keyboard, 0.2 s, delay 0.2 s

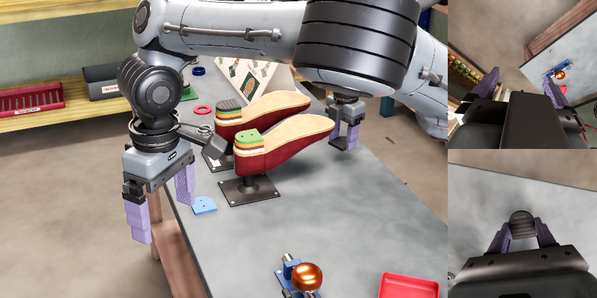R 286 818 1388, 0 100 0, 61 1 -79, 51. L -107 529 702, 0 100 0, 54 0 84, 94. Base. Camera 866, -2 51 86, 100 4 0

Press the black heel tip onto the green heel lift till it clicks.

R> a5 r41 s6 q18 x10
